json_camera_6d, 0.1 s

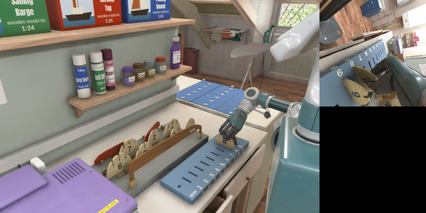R 320 142 1126, -45 71 54, -40 38 -84, 5, tips 16 38 124, 21 60 127, 4 56 125, -13 52 122, -28 62 110. Base. Camera 686, 0 -91 -42
{"arm": {"position": [0.320, 0.142, 1.126], "rotation": [0.801, 0.588, -0.110, -0.396, 0.382, -0.835], "gripper": 0.005, "thumb": [0.016, 0.038, 0.124], "index": [0.021, 0.060, 0.127], "middle": [0.004, 0.056, 0.125], "ring": [-0.013, 0.052, 0.122], "little": [-0.028, 0.062, 0.110]}, "base": [0.000, 0.000, 0.000]}

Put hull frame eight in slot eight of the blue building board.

{"arm": {"position": [0.320, 0.116, 1.113], "rotation": [0.801, 0.589, -0.110, -0.396, 0.382, -0.835], "gripper": 0.018, "thumb": [0.015, 0.029, 0.124], "index": [0.021, 0.068, 0.126], "middle": [0.004, 0.064, 0.125], "ring": [-0.013, 0.063, 0.122], "little": [-0.028, 0.069, 0.110]}, "base": [0.000, 0.000, 0.000]}
